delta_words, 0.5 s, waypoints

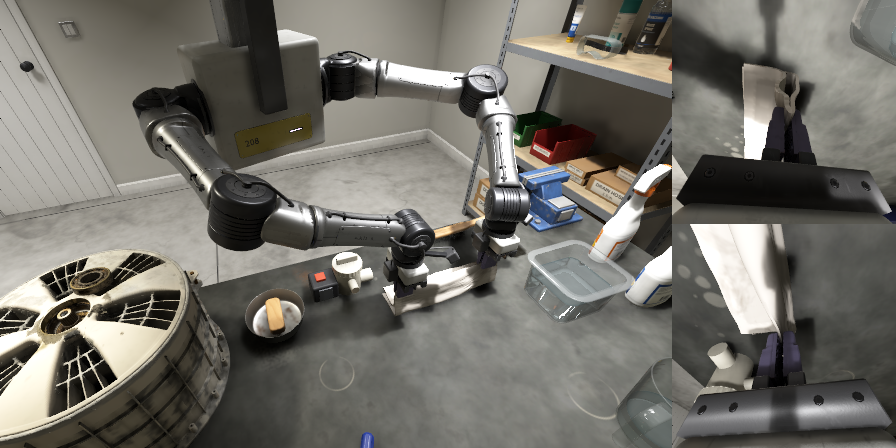R 127 607 504, -1 100 0, 30 1 -95, 4. L 348 608 586, 0 100 0, 30 0 -95, 5. Base. Camera 1468, -3 63 78, 100 5 0

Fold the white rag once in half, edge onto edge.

R right 16 down 48 near 48 tipaway 0 close 4 L right 14 down 46 near 41 tipaway 0 close 5 B500500500
